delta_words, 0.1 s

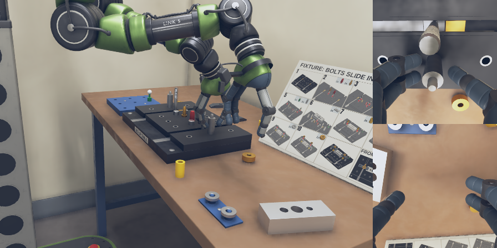R 147 240 708, 0 100 0, -56 0 83, 73, tips 0 -46 146, 12 44 147, -12 45 147. L 94 325 961, -2 100 0, 93 2 37, 31, tips 0 25 145, 12 -24 146, -12 -24 147. Base. Camera 413, 2 33 94, 100 -5 0

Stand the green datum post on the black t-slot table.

R right 0 open 1t500500500i500500500m500500500 L up 16 open 1t500500500i500500500m500500500 B500500500
